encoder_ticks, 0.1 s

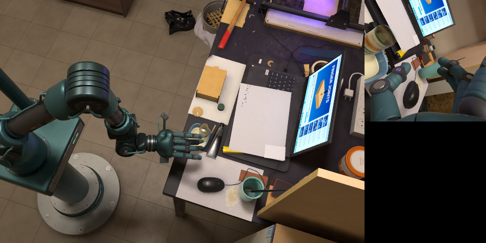R joints -23 45 134 22 -82 47, 627 206 133, 93 33 -13, 25 -36 90, 49, tips 0 -36 144, 35 102 130, 12 31 146, -12 31 146, -35 102 130. Camera 703 -186 1296, -12 36 -92, 95 30 0
1791,2566,3576,2293,1116,2583,49,0,-36,144,35,102,130,12,31,146,-12,31,146,-35,102,130

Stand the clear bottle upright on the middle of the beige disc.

1773,2578,3580,2396,1104,2727,51,0,-35,145,35,103,129,12,33,147,-12,33,147,-35,103,129
